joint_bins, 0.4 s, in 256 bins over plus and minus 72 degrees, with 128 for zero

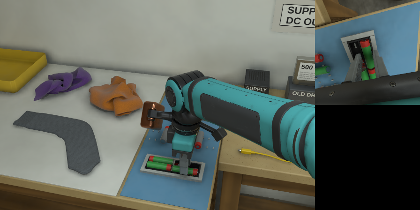R joints 27 -1 109 0 73 -48, 569 -259 29, 0 0 -100, -36 93 0, 24. Camera 206 343 684, 50 -67 -55, -81 -59 -2

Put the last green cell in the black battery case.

131 133 120 128 132 167 56
